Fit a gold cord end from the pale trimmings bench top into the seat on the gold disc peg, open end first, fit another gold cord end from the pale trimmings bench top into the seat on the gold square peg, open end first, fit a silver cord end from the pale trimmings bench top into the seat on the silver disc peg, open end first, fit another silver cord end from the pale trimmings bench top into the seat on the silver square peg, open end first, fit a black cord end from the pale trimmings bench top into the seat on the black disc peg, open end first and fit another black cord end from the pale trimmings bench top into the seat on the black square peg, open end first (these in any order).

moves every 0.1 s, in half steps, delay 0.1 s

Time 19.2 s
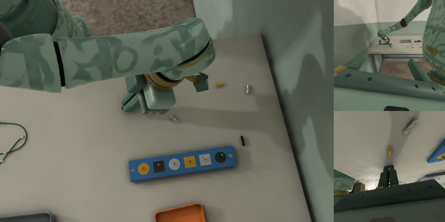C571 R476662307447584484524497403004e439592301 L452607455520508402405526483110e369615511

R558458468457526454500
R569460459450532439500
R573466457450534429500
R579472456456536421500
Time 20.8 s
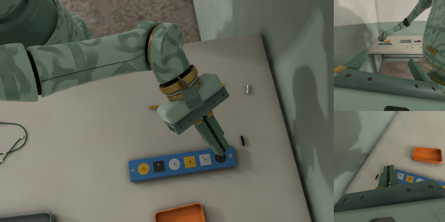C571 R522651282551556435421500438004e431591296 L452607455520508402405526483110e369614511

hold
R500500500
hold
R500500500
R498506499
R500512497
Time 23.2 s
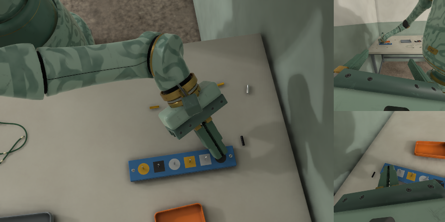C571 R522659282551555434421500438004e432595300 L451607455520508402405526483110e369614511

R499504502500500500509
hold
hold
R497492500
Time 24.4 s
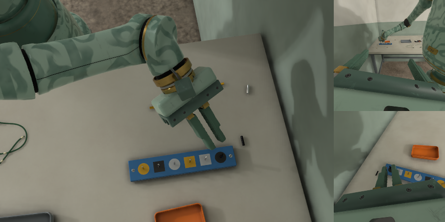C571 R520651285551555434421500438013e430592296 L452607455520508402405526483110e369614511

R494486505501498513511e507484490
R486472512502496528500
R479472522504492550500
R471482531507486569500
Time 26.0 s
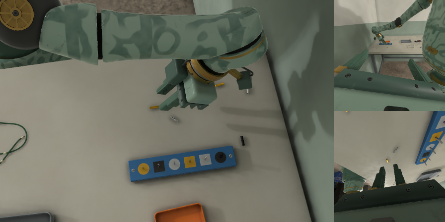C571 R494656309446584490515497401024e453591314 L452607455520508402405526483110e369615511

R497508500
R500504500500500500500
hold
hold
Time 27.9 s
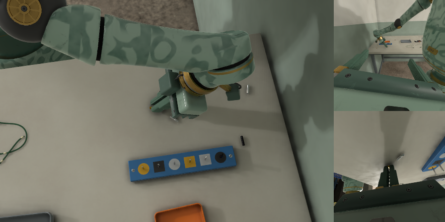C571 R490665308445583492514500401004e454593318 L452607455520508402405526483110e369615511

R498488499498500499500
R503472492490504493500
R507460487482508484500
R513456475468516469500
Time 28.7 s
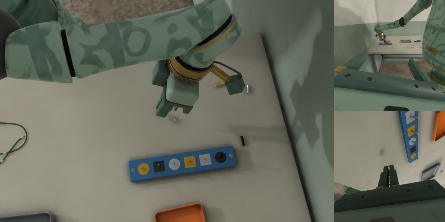C571 R495653301470591471492467406004e442589301 L452607455520508402405526483110e369615511

R528478451460532422500e444480455
R528484451467530417500
R528488451473528414500
R528494451480524414500
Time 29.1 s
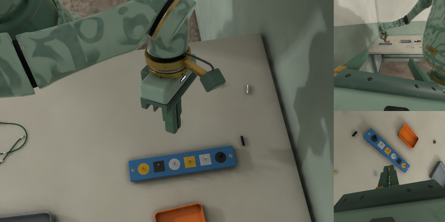C571 R501648291510584447449459424004e431585291 L452607455520508402405526483110e369614511

R527502456487518419500
R520512465492512433500
R513520472496508448500
R507522483498504469500
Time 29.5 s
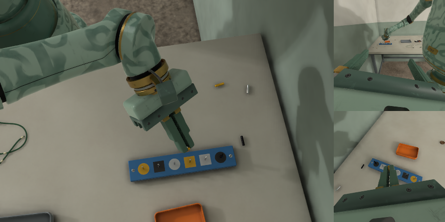C571 R506649282544563436424489436004e423585288 L452607455520508402405526483110e369614511

R501518491
R500512497500500497500
hold
hold
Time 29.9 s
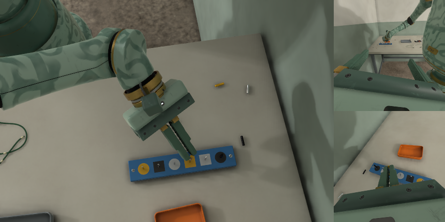C571 R507652280552556435422500438004e421588289 L452607455520508402405526483110e369614511

R498500499
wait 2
R500502500
R500506500
R498508499
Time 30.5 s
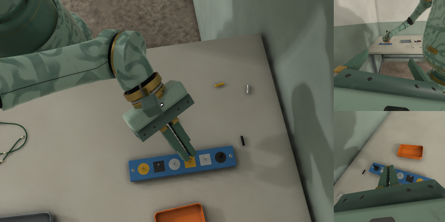C571 R507653280552556435422500438004e421588289 L452607455520508402405526483110e369614511

R498508499
R498508499
R500506500
hold
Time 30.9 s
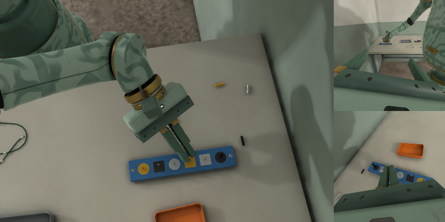C571 R507654280552556435422500438004e421589290 L452607455520508402405526483110e369614511

hold
hold
R500506500
R500514500
R500516500
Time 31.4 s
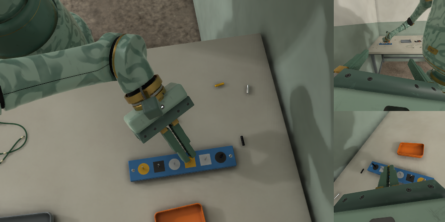C571 R507655280552556435422500438004e421590290 L452607455520508402405526483110e369614511

R500514500
R500512500
R498508499
hold
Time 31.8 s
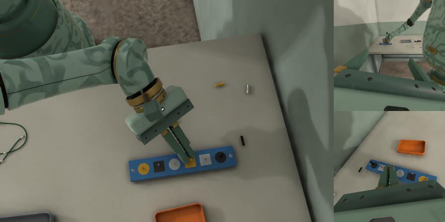C571 R507658280551556435422500438004e421592292 L452607455520508402405526483110e369614511

hold
R500504500500500500510
R500504500500500500509
hold
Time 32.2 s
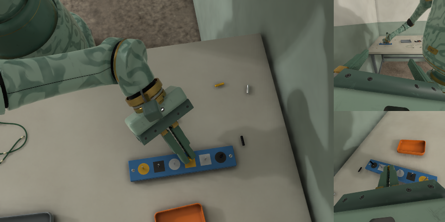C571 R507658280552555435422500438006e421592292 L452607455520508402405526483110e369614511

hold
R499496502
R496486505
R493474507e501480486
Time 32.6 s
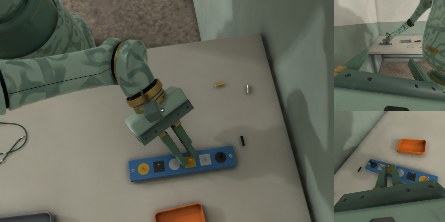C571 R507659280552555435422500438013e421592292 L452607455520508402405526483110e369614511

R489462512
R485456517
R489470512
R495488504
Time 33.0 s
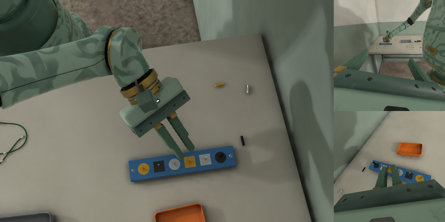C571 R505652282552555435422500438013e420588288 L452607455520508402405526483110e369614511

hold
hold
R503484510504494505511
R508472520505482511500
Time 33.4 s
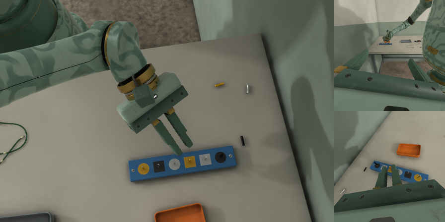C571 R505650283552556435422500437014e420587288 L452607455520508402405526483110e369614511

R516472539508464520500
R525484555509448529500
R530494568511434530500
R532506575512424528500
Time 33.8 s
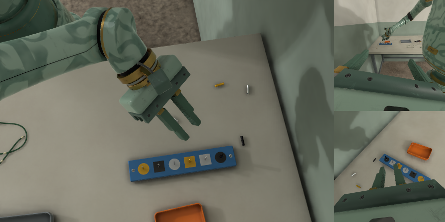C571 R509646294559569459450492414024e423574283 L452607455520508402405526483110e369614511

R534514579512420524500
R534520579512420518500
R534526576512422511500
R531530569511428505500
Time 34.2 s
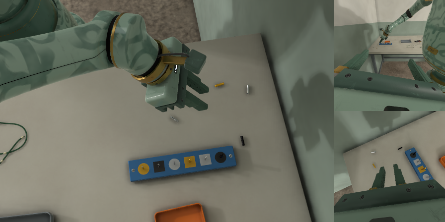C571 R515649308561579493497494400024e426570282 L452607455520508402405526483110e369614511

R529532555509442501500
R524530542508458499500
R517524525504476498500
R509514511
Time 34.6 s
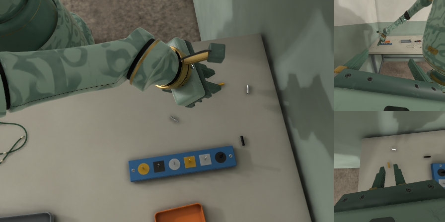C571 R521656319557579520534500406024e430574286 L452607455520508402405526483110e369614511

R504508505
R500504500
hold
hold
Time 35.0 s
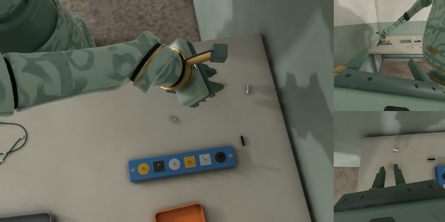C571 R521658320557579521535499407024e432577287 L452607455520508402405526483110e369614511

hold
R509514504
R517528507
R515530506
R509522501
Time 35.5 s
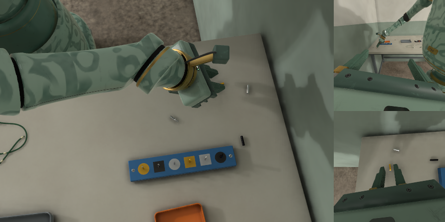C571 R523661320557579521535499407024e433580289 L452607455520508402405526483110e369614511

R503514500
R500510500500502500500
hold
hold
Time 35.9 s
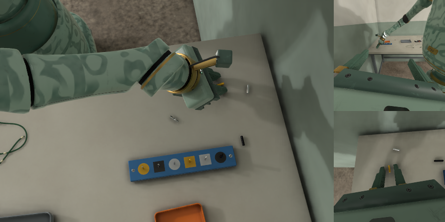C571 R524664320558579521535499406024e434583291 L452607455520508402405526483110e369614511

hold
R499504502500500500476
hold
hold
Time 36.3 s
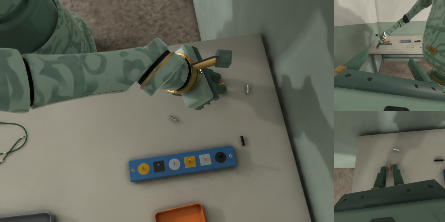C571 R524664321558579521535500406006e434583291 L451607455520508402405526483110e369614511

hold
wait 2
R500496500
R498488499499498502500
R494474491490496500500
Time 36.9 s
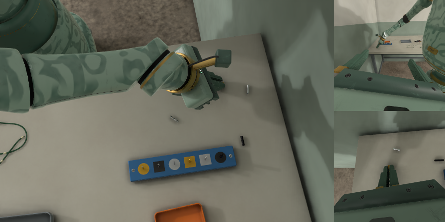C571 R524664321558579521535499406004e434583291 L452607455520508402405526483110e369614511

R484464481480492500500
R471460469460484504500
R458460455444476506500
R449464444432470512500
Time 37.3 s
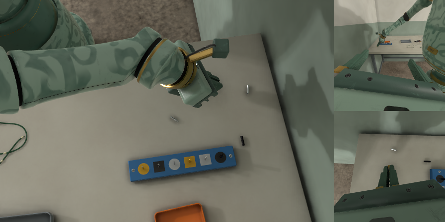C571 R521658317556582512541486410004e432576287 L452607455520508402405526483110e369614511

R443470439426466518500
R442474436425464525500
R442478436426464531500
R441482435429464537500
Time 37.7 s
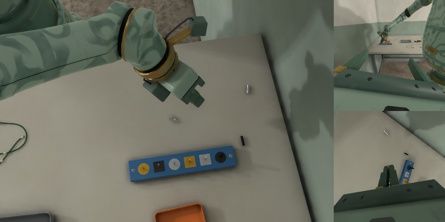C571 R510651305548586481563452439004e430567283 L452607455520508402405526483110e369614511

R441486435430464543500
R441490435432466550500
R441494435436470555500
R443500439442474557500
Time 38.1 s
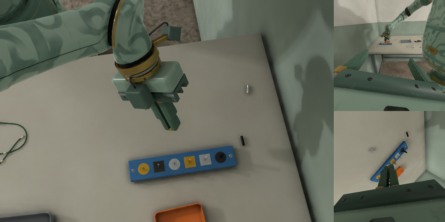C571 R498648291533580450587454484004e430566283 L452607455520508402405526483110e369614511

R447506444449476557500
R456514456460482548500
R469520465470488538500
R480520480484494523500
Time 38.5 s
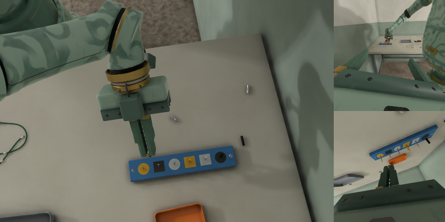C571 R488649280516566427599488511004e431571285 L452607455520508402405526483110e369614511

R491516491493498510500
R497510498
R498504499499500502500
hold
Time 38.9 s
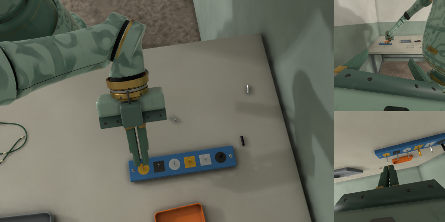C571 R486653277512561422599499514004e432575287 L452607455520508402405526483110e369614511

R499500502
hold
hold
R499504502
R499508502
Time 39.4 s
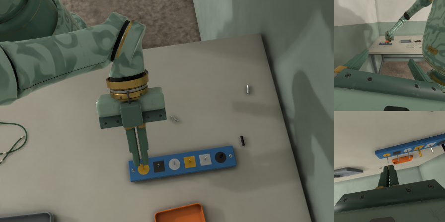C571 R485653277511561422599500515004e432575287 L452607455520508402405526483110e369614511

R499510502
R500508500
R498508499
R500508500
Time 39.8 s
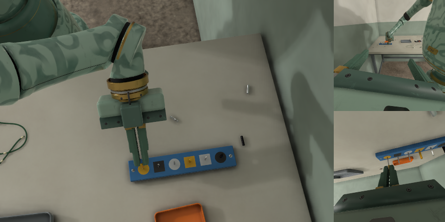C571 R485655277511561422599500514004e432577288 L452607455520508402405526483110e369614511

R500504500
hold
hold
R500506500
R500512500
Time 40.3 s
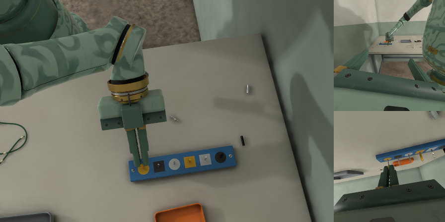C571 R485656277511561422599500515004e432577288 L452607455520508402405526483110e369614511

R500514500
R500512500
R499510502
R499508502
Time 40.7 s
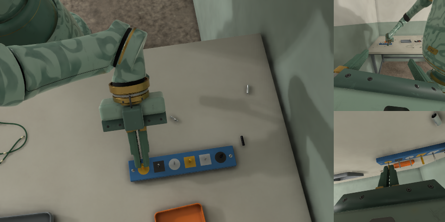C571 R485658277511561422599500514004e432579289 L452607455520508402405526483110e369614511

hold
hold
hold
R499506502503500500510
R499506502503500500509
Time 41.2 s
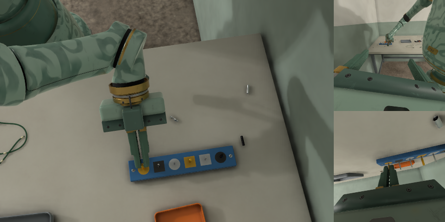C571 R485659277512561421599500514004e432580289 L452607455520508402405526483110e369614511

hold
hold
R499490502
R499480504
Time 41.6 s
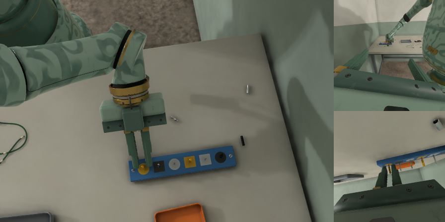C571 R485660277512562422599500514013e432580289 L452607455520508402405526483110e369614511

R499466512
R498456520
R496462519
R497480510
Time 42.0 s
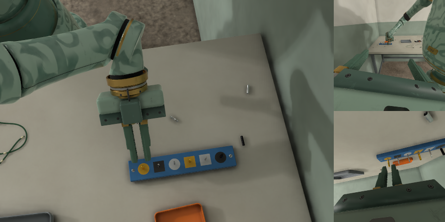C571 R485653280512562422599499515013e432577287 L452607455520508402405526483110e369614511

hold
hold
hold
R505484511505490504511
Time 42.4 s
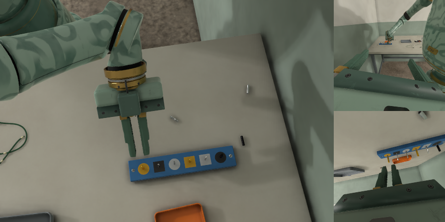C571 R485651281512562422599500514013e432576287 L452607455520508402405526483110e369614511

R512470524511478508500
R527476544519456514500
R537496561525438516500
R544516572528426515500
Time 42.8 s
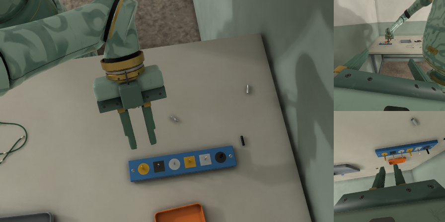C571 R488647286520568430595503531024e431570285 L452607455520508402405526483110e369614511

R546530573526424512500
R539540558520434507500
R531542539513452502500
R519534521507472500500
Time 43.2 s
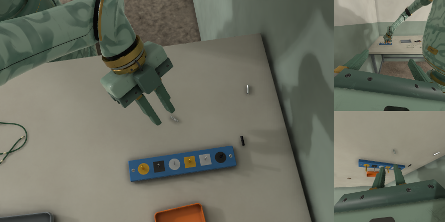C571 R496652300542580458568502573024e430566283 L452607455520508402405526483110e369614511

R510522507504488501500
R503512502503496500500
hold
hold
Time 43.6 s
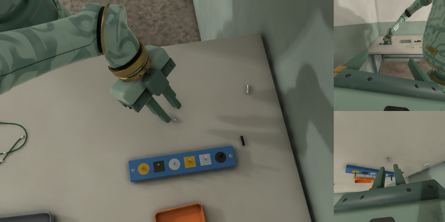C571 R499658303546582467558500581024e430568284 L452607455520508402405526483110e369614511

hold
R507516493500498500500
R514530488500496500500
R513532489
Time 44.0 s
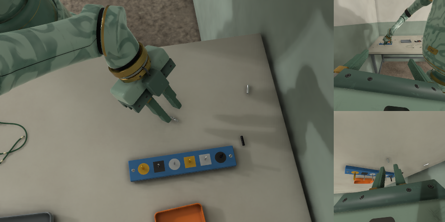C571 R500659302547582467558500582024e430569284 L452607455520508402405526483110e369614511

R506522495
R501514498
R500508500
R500504500
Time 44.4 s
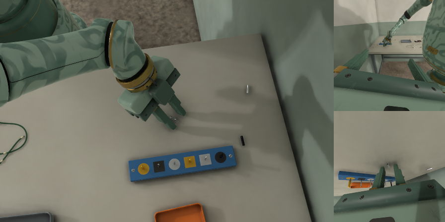C571 R502664301547582468557500582024e431573285 L452607455520508402405526483110e369614511

hold
R500504500500500500476
hold
hold
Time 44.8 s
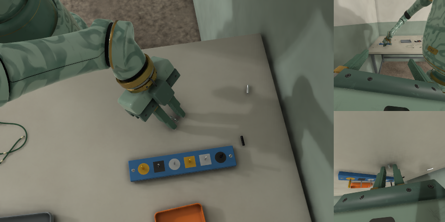C571 R502664301547582467557500582006e431573286 L451607455520508402405526483110e369614511

hold
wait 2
R500496500
R500488500502502501500
R500478500503512502500
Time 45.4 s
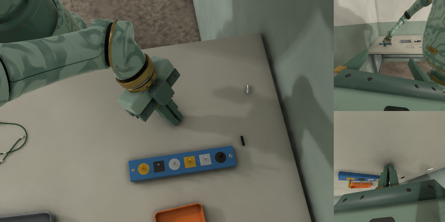C571 R502664301547582468557500582004e431573285 L452607455520508402405526483110e369614511

R497472500506526505500
R496474499510546507500
R496480499511562508500
R496488499511574508500e531524525
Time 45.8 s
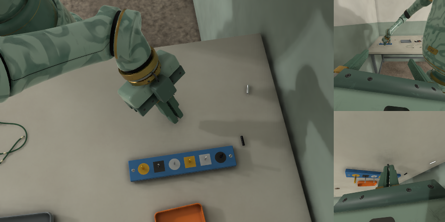C571 R501659301539585464571498571004e432572286 L452607455520508402405526483110e369614511

R496490499507582507500
R496494499500586507500
R494500501495584506500
R494504501490580503500
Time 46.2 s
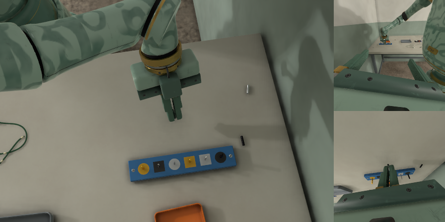C571 R500658300506588453599500514004e441580294 L452607455520508402405526483110e369614511

R494508501486574502500
R496514499486562502500
R497518500486546502500
R497516500490528500500
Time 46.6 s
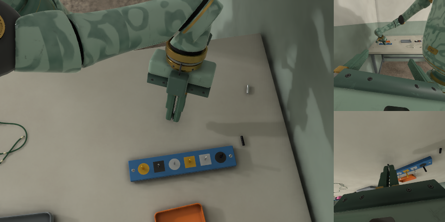C571 R500659300482585450595501469004e447586303 L452607455520508402405526483110e369614511

R499514502496512499500
R498514499
R500514500
R500512500500500500500
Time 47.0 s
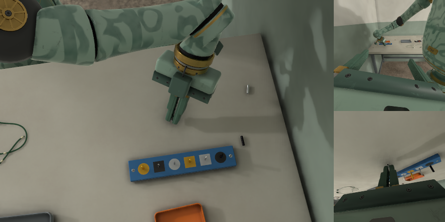C571 R499663300475582449590500457004e450589308 L452607455520508402405526483110e369614511

R499508502
hold
hold
R498502499500500500520
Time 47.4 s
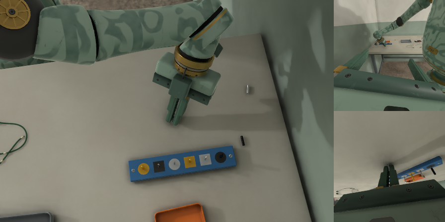C571 R499665300475582449590500457004e450589309 L452607455520508402405526483110e369614511

hold
R498500499
hold
R498494499
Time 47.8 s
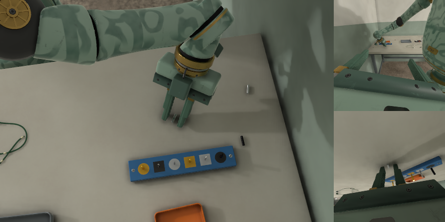C571 R499665300475582449590500457024e450589309 L452607455520508402405526483110e369614511

R498480499
R500476500
R500486500
hold
